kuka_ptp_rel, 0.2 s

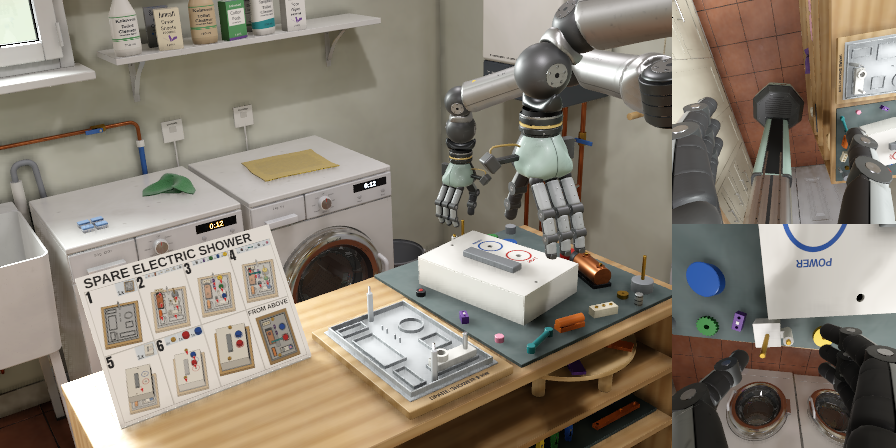R joints 74 96 -104 57 -65 18 28, 220 -807 127, 2 1 -100, 90 43 2, 73, tips 0 -46 145, 23 44 147, 0 44 147, -23 44 147. L joints 137 3 -116 94 -64 46 -90, 484 -28 438, 0 0 -100, 0 -100 0, 126, tips 0 76 145, 23 -74 147, 0 -74 147, -23 -74 147. Torso joints 910. Base. Camera 1073 896 903, -27 -88 -38, -95 31 -6

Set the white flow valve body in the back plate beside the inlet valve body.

R: PTP_REL {A1 -3.66, A2 -3.81, A3 -5.36, A4 -5.96, A5 6.94, A6 6.80, A7 3.64}
R: GRIP(73.8)
L: PTP_REL {A1 0.03, A2 0.14, A3 0.08, A4 0.21, A5 0.00, A6 -0.08, A7 0.10}
